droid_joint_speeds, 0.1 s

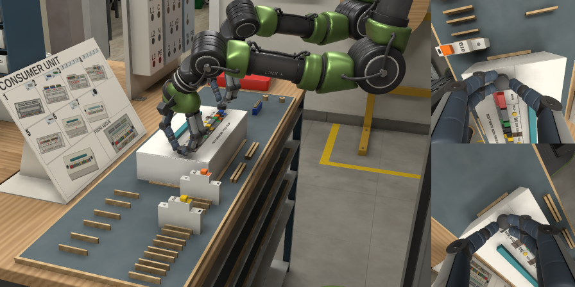R joints -35 10 91 -37 -87 -111, 503 0 1004, -1 1 -100, -80 59 1, 13, tips 0 -15 145, 12 14 146, -12 16 147. L joints 14 2 98 23 -67 143, 532 296 987, 0 0 -100, 94 -35 0, 17, tips 0 17 145, 12 -17 146, -12 -17 146. Torso joints 821. Base. Camera 213 1383 1509, 20 -89 -41, -97 -22 1

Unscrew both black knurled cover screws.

[0.06, 0.39, -0.70, 0.15, -1.06, 1.80, 0.91, 0.000, 0.000, 0.000, 0.000, 0.000, 0.000, 0.000, 0.000, 0.000, 0.00, 0.00, 0.00, 0.00, 0.00, 0.00, 0.98, 0.000, 0.000, 0.000, 0.000, 0.000, 0.000, 0.000, 0.000, 0.000, 0.000, 0.000, 0.000, 0.00]
